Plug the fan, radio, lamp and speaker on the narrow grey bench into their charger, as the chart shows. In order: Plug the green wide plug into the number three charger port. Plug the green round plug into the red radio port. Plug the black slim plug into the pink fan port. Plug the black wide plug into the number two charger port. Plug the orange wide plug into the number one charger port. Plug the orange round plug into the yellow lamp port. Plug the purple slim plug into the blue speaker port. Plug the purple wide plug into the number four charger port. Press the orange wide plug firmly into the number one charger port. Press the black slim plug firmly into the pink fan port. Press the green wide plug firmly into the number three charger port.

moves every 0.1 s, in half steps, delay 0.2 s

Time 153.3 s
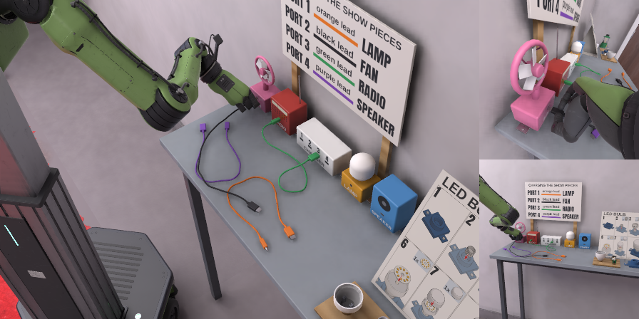C548 R487778549535591524563496422002t518534607i519557608m507545562r490544556e443718487

R502500501
R503500502
R503500502
R503500502
R504500505
R505498506t502512494i503487492m500500501
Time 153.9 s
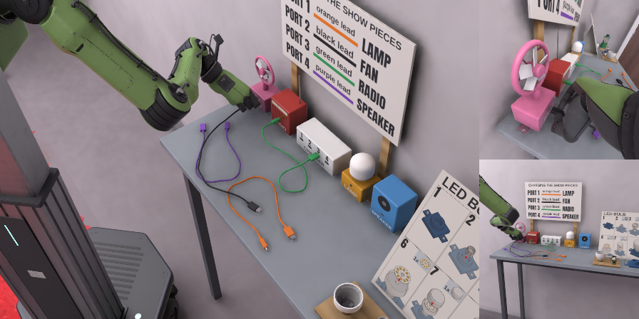C548 R487778549535591524563496422002t518534607i519557608m507545562r490544556e443719488

R507498507t502515492i503485490
R509500509t503517491i504484489
R509500511t503519490i504482487
R508500513t504520488i505480485
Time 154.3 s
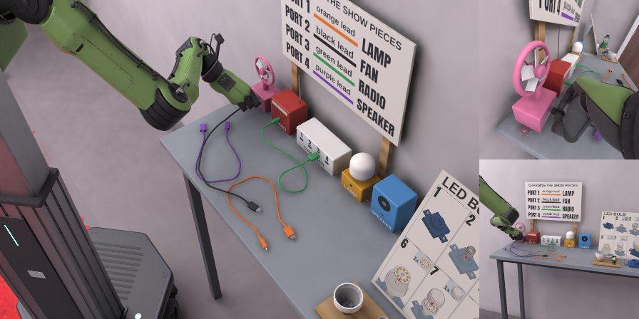C548 R488778550535591523563495422002t517534607i518557608m507545563r490544556e443719489

Rt504521487
R508500513
hold
hold
